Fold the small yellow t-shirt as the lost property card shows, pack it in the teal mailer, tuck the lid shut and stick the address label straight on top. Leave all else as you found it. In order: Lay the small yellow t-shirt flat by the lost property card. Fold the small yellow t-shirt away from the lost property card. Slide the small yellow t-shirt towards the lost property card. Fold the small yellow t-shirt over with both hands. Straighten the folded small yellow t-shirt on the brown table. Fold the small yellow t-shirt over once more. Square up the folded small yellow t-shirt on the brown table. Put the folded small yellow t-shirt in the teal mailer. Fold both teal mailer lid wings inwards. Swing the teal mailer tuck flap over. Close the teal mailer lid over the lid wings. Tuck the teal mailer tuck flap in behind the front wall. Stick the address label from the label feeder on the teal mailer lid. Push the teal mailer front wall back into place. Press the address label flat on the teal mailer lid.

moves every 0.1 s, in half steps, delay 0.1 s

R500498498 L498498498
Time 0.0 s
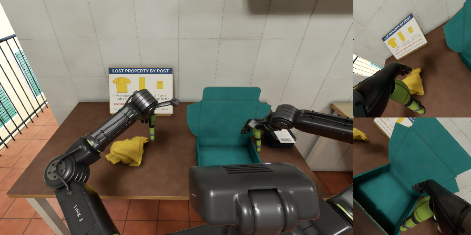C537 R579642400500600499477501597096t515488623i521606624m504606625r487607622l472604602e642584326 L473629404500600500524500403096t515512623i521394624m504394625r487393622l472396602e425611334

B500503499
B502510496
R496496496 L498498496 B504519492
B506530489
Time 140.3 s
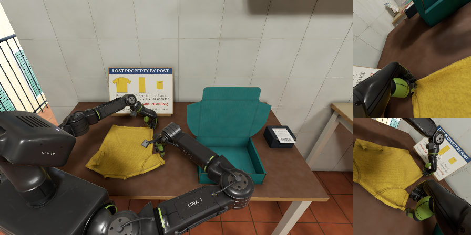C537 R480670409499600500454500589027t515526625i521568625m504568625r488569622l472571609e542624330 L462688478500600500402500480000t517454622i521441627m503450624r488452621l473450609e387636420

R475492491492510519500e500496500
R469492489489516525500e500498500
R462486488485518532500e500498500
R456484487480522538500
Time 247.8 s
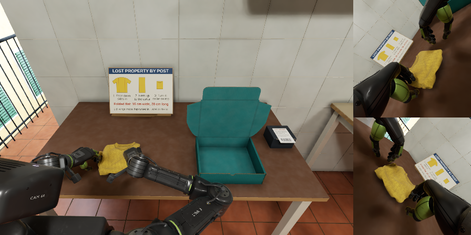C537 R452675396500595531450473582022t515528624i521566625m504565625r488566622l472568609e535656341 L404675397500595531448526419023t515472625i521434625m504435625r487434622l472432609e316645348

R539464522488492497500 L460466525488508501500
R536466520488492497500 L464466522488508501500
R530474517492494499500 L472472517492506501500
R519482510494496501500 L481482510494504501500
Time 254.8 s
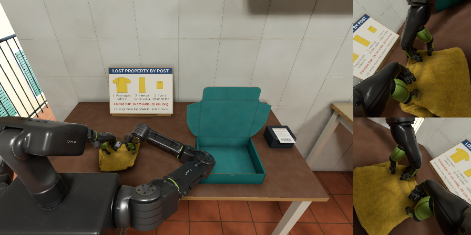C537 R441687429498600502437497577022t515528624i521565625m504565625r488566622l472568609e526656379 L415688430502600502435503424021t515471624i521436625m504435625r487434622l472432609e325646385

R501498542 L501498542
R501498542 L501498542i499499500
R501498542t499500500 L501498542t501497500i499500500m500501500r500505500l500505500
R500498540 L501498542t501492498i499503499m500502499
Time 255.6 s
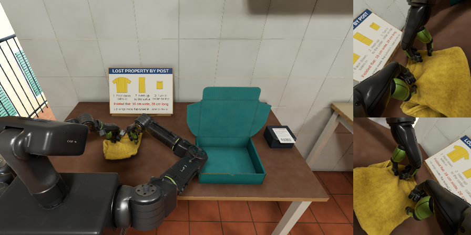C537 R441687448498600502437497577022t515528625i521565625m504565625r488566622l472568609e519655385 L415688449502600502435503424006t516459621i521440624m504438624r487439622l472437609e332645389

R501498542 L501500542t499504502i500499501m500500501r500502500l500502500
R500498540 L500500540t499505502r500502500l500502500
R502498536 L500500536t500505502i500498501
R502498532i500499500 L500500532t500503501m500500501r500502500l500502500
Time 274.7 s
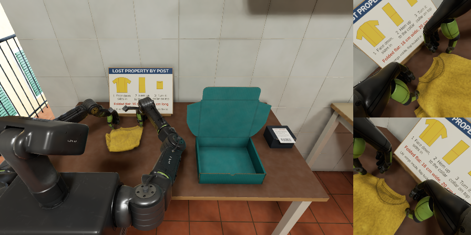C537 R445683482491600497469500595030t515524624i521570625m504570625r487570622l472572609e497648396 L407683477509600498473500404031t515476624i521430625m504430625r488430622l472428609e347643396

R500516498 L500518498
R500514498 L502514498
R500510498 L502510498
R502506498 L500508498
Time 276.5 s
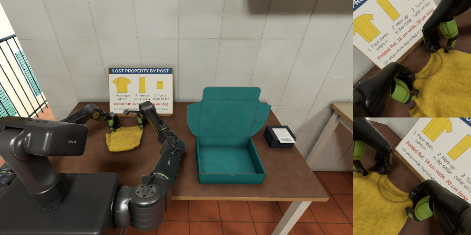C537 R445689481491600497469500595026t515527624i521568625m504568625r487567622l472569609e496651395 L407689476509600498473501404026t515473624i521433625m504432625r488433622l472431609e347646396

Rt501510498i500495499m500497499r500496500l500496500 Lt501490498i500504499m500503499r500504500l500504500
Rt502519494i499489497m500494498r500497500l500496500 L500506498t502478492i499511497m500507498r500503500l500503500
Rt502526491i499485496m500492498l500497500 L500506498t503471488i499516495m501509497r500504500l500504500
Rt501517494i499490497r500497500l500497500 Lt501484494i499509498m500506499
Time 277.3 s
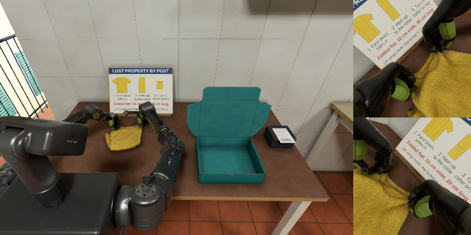C537 R445690481491600497469500595001t517544620i520559624m504561624r487559622l472561609e496651395 L408690476509600498473501404014t516465623i521436625m504437625r488434622l472432609e347647396

Rm500499500r500499500 Lt499509502i500498501m500497501
Rt500501500i500498500m500499500r500498500l500499500 Lt499508501i499500500r500501500
Rl500499500 Lt499507501
Rt499500500l500498500 L500502496m500501500
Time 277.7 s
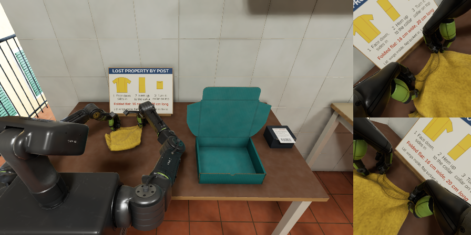C537 R445689482491600497469500595002t516542621i520558624m504560624r487558622l472560609e496651395 L408690477509600498473501404024t515472624i521433626m504433626r488433622l472432609e347646396

Rt499498501i500499500m500499501
Rt499496502i500500501m500500501r500499500 Li501500500
Rt499495502i500501501 Lt500503501
Rm500499500r500498500l500499500
Rl500498500
Lt500502501
Rt500497501 Lt500499500i500501500m500501500r500505500l500505500
R500502498t499496501m500501500r500502500l500502500 Lt501491498i499505499m500503499r500507500l500507500
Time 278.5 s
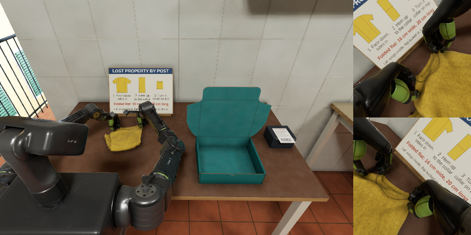C537 R445689482491600497469500595005t516539623i520559625m504559625r488554622l472556609e496651395 L408689477509600498473501404025t515474625i521434626m504434626r488433622l472432609e347646396

R500504498t499494501i501502500r500505500l500506500 L500504498t501484496i499509498m500505499
Rt499493501i501503500m500502500r500507500l500507500 L500506498t501485496r500504500
Rl500506500 Lt500493498i500504499l500502500
Rt499493502 Lt500501500r500503500l500502500
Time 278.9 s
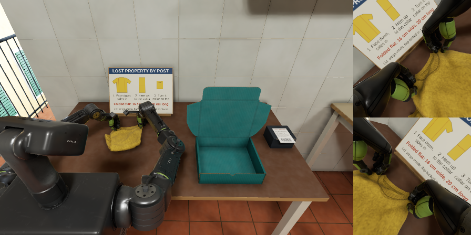C537 R445689482491600497469500595008t516537623i521560625m504560625r488559622l472561609e496651395 L408690477509600498473501404006t516461622i520441624m504438624r488440622l472438609e347647396

Rt499493502 Lt499505502i500499501l500502500
Rt499493502 L500504496t499506502i500498501
R502506496t499493502 Ll501501500
Rt499493502 L500506498t500504502r500501500l501501500
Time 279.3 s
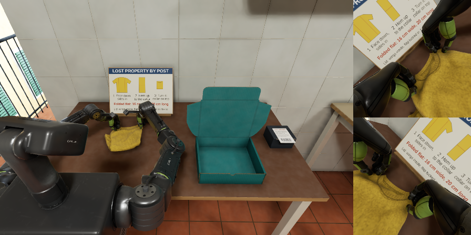C537 R445689482491600497469500595012t515534624i521562625m504561625r487562622l472564609e496651395 L408690477509600499473501404008t515463622i521441625m504439624r488443622l472441609e347647396

Rt500497501r500496500l501496500 L500506498m500500501l500501500
Rt501511497i499494499m500497499r500495500l501495500 Lt500504501i500498500r500499500l500499500
R500506498t502522492i499489497m500494498 Lt500505501i500498501m500499501r500496500l500496500
Rt503527488i499486495m500493497l500497500 Li500498501m500498501r500494500l500494500
Rt503524488i499487494m501492497r500498500l500498500 Lt500504501r500500499l500500501
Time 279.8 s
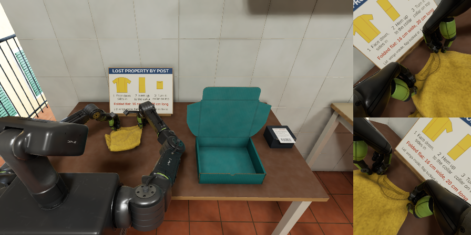C537 R445689481491600497469500595001t516542622i521557624m504559624r487557622l473560609e496651395 L408690477509600498473501404009t515464623i521439625m504440625r488442622l473440609e347647396

Rl500498500 L500506496t501491498i500505499m500502500r500503500l500504500
Lt502480493i500511496m500505498
R500504498t502520490i500487495r500499500l500499500 Lt503475489i500514494m500507497
Rt502518492i500488496m500495499r500499500l500499500 Lt502484492i500509496m500505498r500502500l500502500
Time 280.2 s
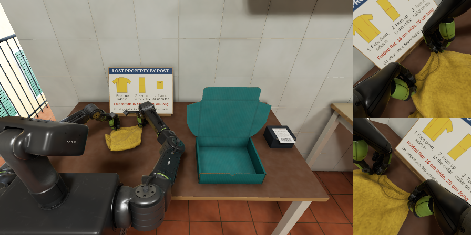C537 R445689481491600497469500595000t516544621i520558624m505557624r487555622l473557609e496651395 L408690477509600498473501404000t516457621i521444624m504442624r488442622l472441609e347647396

Rt502515494i500489497m500496499 Lt501493497i499506498m500502500r500502500
Rt501513495i500490497r500499500l500499500 Lt499515506i500496502m500495503r500497500l500496500
Rt501510497i500491498r500498500l500498500 L500504498r500495500
R500498498t500508497i500493498m500497499 L500498500500500500500i500495502r500494500
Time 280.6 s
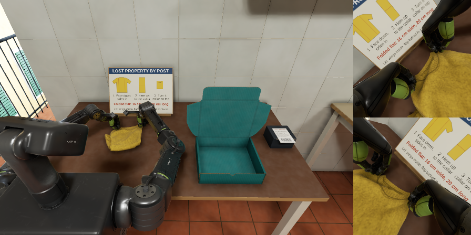C537 R445689482491600497469500595000t516544622i520558625m505557624r487554622l473556609e496651395 L408690477509600498473501404000t515457622i521444624m504444623r488443621l472441609e347647396

Lt500508502m500496502r500498500
Ri500492497m500496499l500499500 L500502498t500507501m500497501
R500500498r500499500 Lt500507501i500501500r500501500
Rt500509497
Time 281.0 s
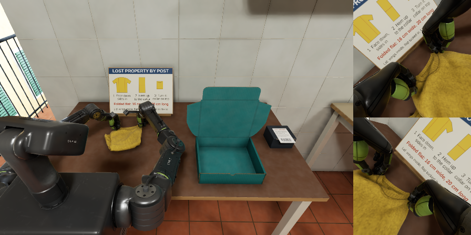C537 R445689482491600497469500595000t516543622i521557625m504556625r488553622l472554609e496651395 L408690477509600499473501404009t515464624i521439626m504441625r488439621l472438609e348647396

Rt500506498i500495498m500498499 Lt500506501m499498501
Rt499503500i500496499
Rt499502500m500499500
Rt499500500i500497499
Rt499503499i499495499m500498500l500499500 Lt499503501m500499501
Rt501517493i499488496m500493498r500499500 Lt499502501
R500502498t503531483i499481491m500490495
Rt505538476i499476488m501487493l500499500
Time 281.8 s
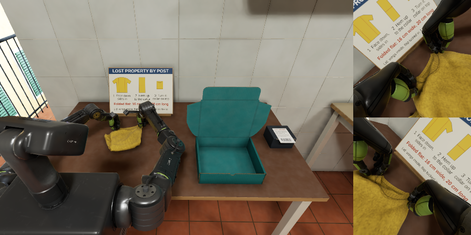C537 R445689482491600497469500595000t516542623i521557626m504556625r487552622l472553609e496651395 L408690477509600499473501404012t515467624i521440626m504440625r488440621l472438609e348647396

Rr500499500 Lt499502501m501499501
hold
R500502498 Lt499501500
Ri498476488 Lm500499500
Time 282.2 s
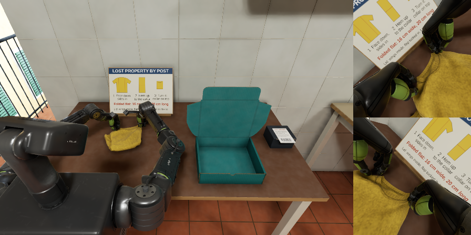C537 R445689482491600497469500595000t515548621i521556625m505555624r487550622l472552609e496651395 L408689477509600499473501404012t515467625i521440626m504440626r488440621l472438609e348647396

hold
R500504498
hold
Lt499500500
Lm499500500
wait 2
L498500498502500502500t499500500
L500496498504500504500m501500500l500499500
L500492496506502503500
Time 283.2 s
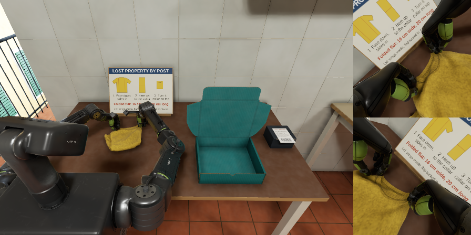C537 R445689482491600497469500595000t515548621i522556625m505555625r488550622l472552609e496651395 L408690477509600499472501404012t515467624i521440626m503440625r488440621l472438609e347647396

L500486496508502503500t499506501i500494500m501495500r500494500l500494500
L497482494513502505500t500507500i500493500m500494500r500493500l500493500
L499484494515502506500t501505500i500495500m500495500r500495500l500496500
L499492494513502505500t501506500i500494500m500494500r500494500l500494500
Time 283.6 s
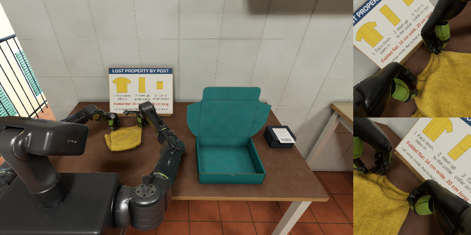C537 R445689482491600497469500595000t515548621i522556625m505555625r488550622l472552609e496651395 L407687476505600507471508405022t514472625i521435626m504435625r488434621l472432609e345646395

L500502496508502501500m500495500
L500510498t500504500
L500512498
L502508498
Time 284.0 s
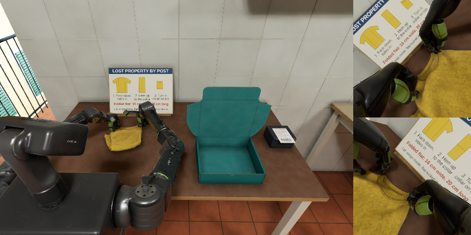C537 R445689482491600497469500595000t515548621i522556625m505555625r488550622l472552609e496651395 L407688476504599512470512405031t515476625i521430626m504430625r488429621l472427609e343647394

L500506498
L500506498
hold
Lt501501500
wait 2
Lt501502500
L500506498
hold
Li500502500r500503500l500503500
Lt501493499i500506499m500502499r500507500l500507500
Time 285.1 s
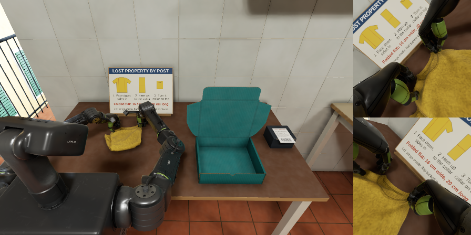C537 R445689482491600497469500595000t515548621i522556625m505555625r488550622l472552609e496651395 L407689476504599512470512405032t515476624i521430626m504430625r488429621l472427609e343648394

L500506498t500498501i500502500m500502500r500502500l500502500
Lt501490498i500506498m500504499r500505500l500505500
L500504500t500500501i500501500m500503500r500499500l500499500
L500506500t501492498i500506498m500502499r500505500l500505500
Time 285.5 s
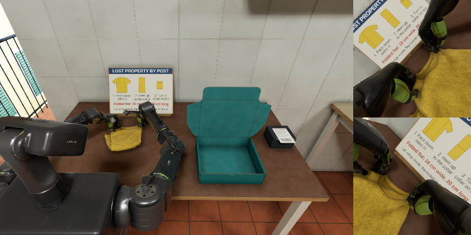C537 R445689482491600497469500595000t515548621i522556625m505555625r488550622l472552609e496651395 L407689476504599511470512405021t515470623i521436625m504433625r488435621l472433609e343648394

Lt500504501i500498500m500499500r500499500l501500500
Lt501492498i500504499m500502499r500504500l500504500
L500504498t499503502i500499502m500503501r500499500l500499500
Lt500493499i500503500m500502500r500502500l500501500
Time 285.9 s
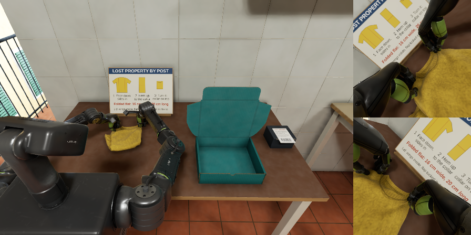C537 R445689482491600497469500595000t515548621i522556625m505555625r488550622l472552609e496651395 L407689476504599512470512405015t516466622i521438624m504434624r487437622l472435609e344648394

Lt499505502i500498501m500502501r500499500l500499500
L500504498t501493498i500506498m500502499r500505500l500505500
L500504498t502484494i499510497m500505498
L500506498t502485494
Lt500495499i500503500m500502500r500502500
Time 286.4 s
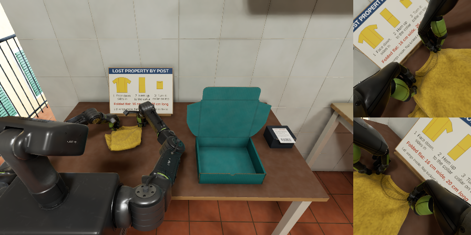C537 R445689482491600497469500595000t515548621i522556625m505555625r488550622l472552609e496651395 L407690476504599512470512405004t516459621i521443624m504438624r487440622l472438609e343648394

L500500500t500503502i500500501m500499501l500501500
L500502500t500506503i500499501r500502500l500501500
L502504498m500500501r500503500l500503500
L500506498t499506502m500500501
Li501498501
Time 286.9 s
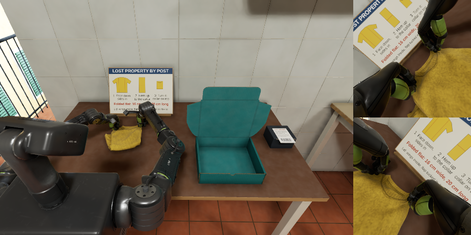C537 R445689482491600497469500595000t515548621i522556625m505555625r488550622l472552609e496651395 L407690476504599512470513405000t516457621i520444624m504439624r487443622l472441609e344649394

Lt499507502
hold
Lt499507503i500498501
Lt499507503i500497501r500499500l500499500
L500508496t499508503r500497500l500497500
Lt500501501i500502500m500502500r500501500l500501500
L500508496t501494498i500507498m500504499
Lt503482492i499513495m500507497r500503500
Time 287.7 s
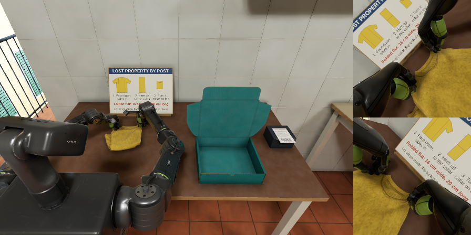C537 R445689482491600497469500595000t515548621i522556625m505555625r488550622l472552609e496651395 L408690476504599512470513406001t515457622i521443625m504439625r487443622l472441609e344649394

Lt505471483i499519491m500510495r500502500l501502500
L500506498t505470481i499520490m500510496r500502500
L498506498l500502500
Lt507473482i501521489
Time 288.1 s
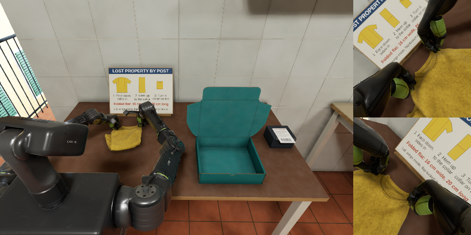C537 R445689482491600497469500595000t515548621i522556625m505555625r488550622l472552609e496651395 L408690476504599512470513406000t513451619i519446624m504446623r487446622l473444609e344649394

Lt508473483i500522490m501507497r500501500l500502500
R500498498500500500500 L500498498500500500500t502508505i502501501m500501502r500505500l500504500
L502498498t502508505i500501501r500505500l500505500
Lt501505505i499503501m500502502r500505500
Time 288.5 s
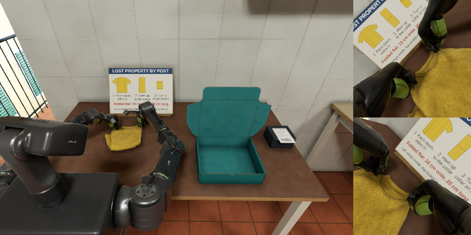C537 R445689482491600497469500595000t515548621i522556625m505555625r488550622l472552609e496651395 L407690476504599512470513406000t514450620i522447625m504446624r487448622l472447609e343649394

Li499505500m500504501
Lt501500502i500507499m500505500
Lt501497500m501503499
Lt503481492i498516494m501507496
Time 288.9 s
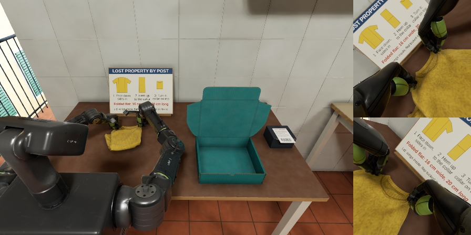C537 R445689482491600497469500595000t515548621i522556625m505555625r488550622l472552609e496651395 L408689477504599512470513406000t514454624i521446627m503449626r487453622l472451609e344649394

R500496498 L500502498498500500500t506463480i496526488m502513493
R500490498 L500498498496502500500t507457473i496528486m501515492
R500484496500498500500 L498492500494502501500t508463478i497525487m502512493r500499500l500499500
R501478494 L498486500492502501500t505482491i498511495m503506496r500498500l500497500
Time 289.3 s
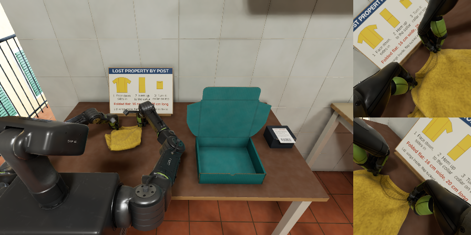C537 R445689482491600497469500595000t515548621i522556625m505555625r488550622l472552609e496651395 L408690476504599511469512406000t512449623i522451625m502451625r487453622l472451609e344648394

R501474492500496500500 L500480502492502501500t502508500i500493501m500495499r500492500l500492500
R499472490500496498500 L500478502490504503500t501515502i500491502m498495500r500492500l501493500
R499472490500496498500 L500480504488504503500t502519502i500490500m499490500r500487500l500489500
R499472490500496500500 L500480504486504504500t502516503m500494500r500494500l500495500
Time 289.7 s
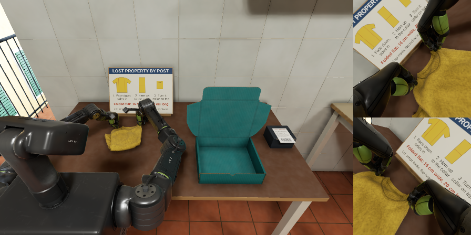C537 R445684480492600497467500594000t515548621i522556625m505555625r488550622l472552609e497649396 L407687477503600504467505406000t513450621i522448625m504446625r487447622l472444609e346645396

R501474488500494500500 L500480504486504504500t501514501i499491499m500491499r500490500l500492500
R501472488500494500500 L500482504486502504500t500505500i499495500m500497500r500496500l500496500
R501472488502494500500 L500484504488502501500t500507500i499493500m500494500r500493500l500492500
R496472486504496502500 L502488504490502501500t500502500i500498500m500499500r500499500l500498500
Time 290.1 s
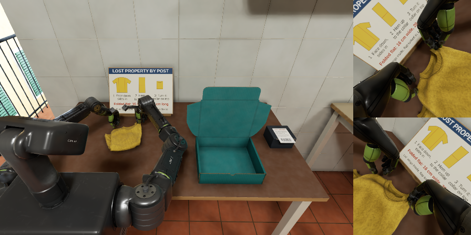C537 R445679479492600496463500593000t515548621i522556625m505555625r488550622l472552609e498647396 L407683478501600494465494406017t515469624i521437625m504437625r487437622l473436609e352641398

R496476486504496500500 L500490502492500501500t500505500i500495500m500495500r500495500l500495500
R499478488504496500500 L500492500494500501500t500501500i500499500m500499500r500499500l500499500
R501482490 L502494500494500501500t500504500i500497500m500496500r500496500l500496500
R499486492502498500500 Li500498500
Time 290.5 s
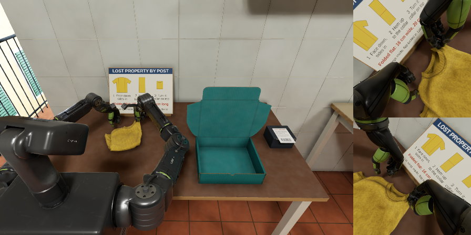C537 R444674476492600499460498592000t515548621i522556625m505555625r488550622l472552609e501646395 L407681479500599487464488407025t515473624i521433625m504433625r487432622l472431609e357639399

R499490494 L500496500498500502500
R500494496
hold
hold
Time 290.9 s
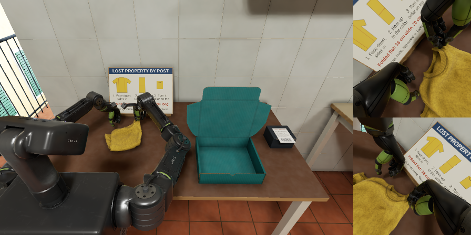C537 R444672476493600500459497591000t515548621i522556625m505555625r488550622l472552609e502646395 L408681479499599485464486408030t515475624i521431625m504431625r487430622l472428609e359638400

L501498492502498500500
L506498483506496499500
L509498477510496501500
L509500473512494501500
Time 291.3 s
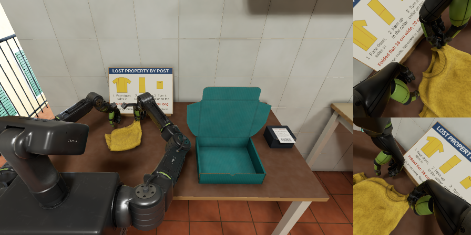C537 R444672476492600500459497591000t515548621i522556625m505555625r488550622l472552609e502646395 L408681478500599487466487407030t515475624i521431625m504430625r487430622l472428609e357638399

L509502475512494501500
L508502479510496501500
L504508483506498501500e485502496
L503518488
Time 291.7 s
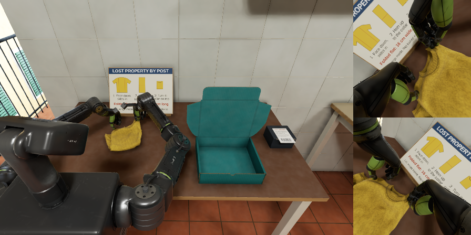C537 R444672476493600500459497591000t515548621i522556625m505555625r488550622l472552609e502646395 L410682474499600496469496405030t515476624i521431625m504430625r487430622l472428609e350641398

L499522494
L502522496
L500516496
L500510498
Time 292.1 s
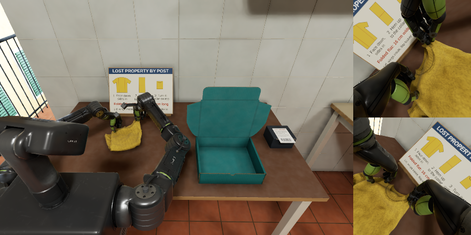C537 R444672476493600500459497591000t515548621i522556625m505555625r488550622l472552609e502646395 L411686472499600496470496405030t515476624i521431625m504430625r487430622l472428609e349643397

L500504498
hold
hold
hold
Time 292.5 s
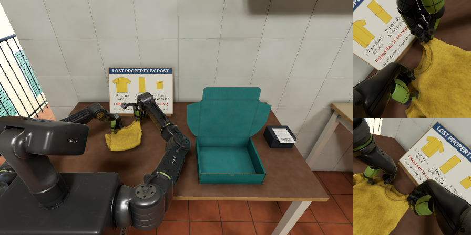C537 R444672476493600500459497591000t515548621i522556625m505555625r488550622l472552609e502646395 L411688472499600496470496405030t515475624i521431625m504430625r487430622l472428609e349644397

hold
L500498498
L500502498
L500504498
L500504498
L500504498t500494500i500503500m500501500r500506500l500505500
L500506498t501482496i500509498m500504499
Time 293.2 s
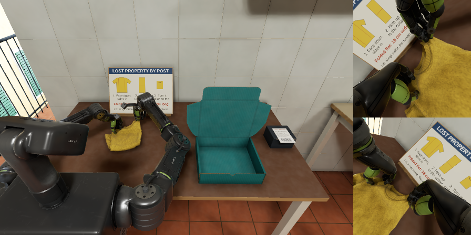C537 R444672476493600500459497591000t515548621i522556625m505555625r488550622l472552609e502646395 L411689472499600496470496405030t515476624i521431625m504430625r487430622l472428609e349644397

Lt503471491i499515496m500508498l500505500
Lt503474491i499514496m500508498r500503500l500504500
L500504498t501491497i500506499m500505499r500503500l500504500
Lt500501501i500502500m500502500r500504500l500504500
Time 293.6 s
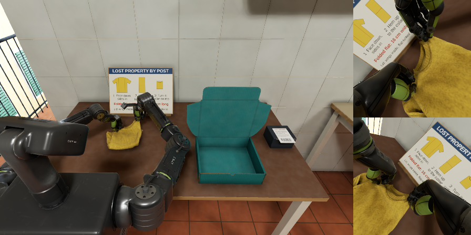C537 R444672476493600500459497591000t515548621i522556625m505555625r488550622l472552609e502646395 L411689472499600496470496405002t516456620i520440623m504437624r487436622l472434609e349644397

L498504496t500504502r500504500l500503500
Lt499505502i500501500l500503500
Lt499506503i500500501m500500501r500502500
Lt499507503i500499501
